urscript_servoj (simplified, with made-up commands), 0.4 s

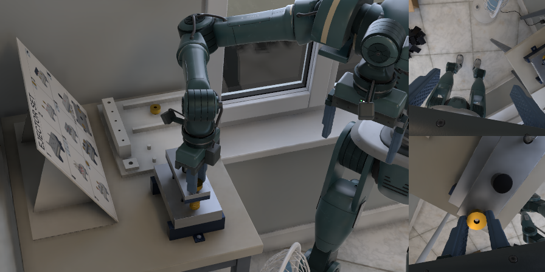R joints 48 66 -49 109 -105 96 -58, 416 -346 146, 0 0 -100, -100 -7 0, 28. L joints 117 9 -88 88 -63 97 -98, 385 -35 389, 0 0 -100, 0 -100 0, 110. Torso joints 485. Base. Camera 1318 185 1171, -66 -38 -65, -53 85 4
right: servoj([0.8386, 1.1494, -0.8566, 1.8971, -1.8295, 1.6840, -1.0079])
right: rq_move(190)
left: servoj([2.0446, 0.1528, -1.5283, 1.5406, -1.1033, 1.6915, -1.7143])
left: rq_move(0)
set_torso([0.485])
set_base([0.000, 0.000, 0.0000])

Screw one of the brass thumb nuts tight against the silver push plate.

right: servoj([0.7996, 1.1280, -0.8028, 1.8971, -1.8495, 1.7030, -0.1177])
right: rq_move(255)
left: servoj([2.0440, 0.1548, -1.5283, 1.5417, -1.1036, 1.6913, -1.7152])
set_base([0.000, 0.000, 0.0002])
